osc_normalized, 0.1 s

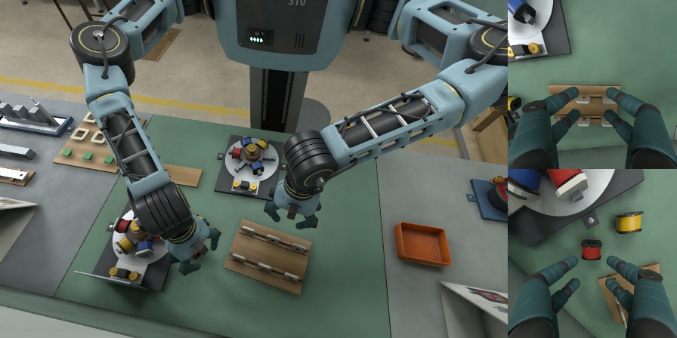R 586 -97 60, 4 9 -100, -89 45 0, 38, tips 19 -27 131, 19 27 131, -19 27 131, -19 -27 131. L 480 95 115, 0 0 -100, 15 99 0, 36, tips 18 26 131, 19 -26 131, -19 -26 131, -19 26 131. Base. Camera 704 50 647, -52 -9 -85, -18 98 0

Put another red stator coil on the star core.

[0.001, -0.001, -0.038, 0.000, 0.005, -0.017, 0.32, 0.000, 0.000, 0.000, 0.000, 0.000, 0.000, 0.000, 0.000, 0.000, 0.000, 0.000, 0.000, 0.000, 0.000, 0.000, 0.000, 0.000, 0.000, 0.35, 0.000, 0.000, 0.000, 0.000, 0.000, 0.000, 0.000, 0.000, 0.000, 0.000, 0.000, 0.000, 0.000, 0.000, 0.000]
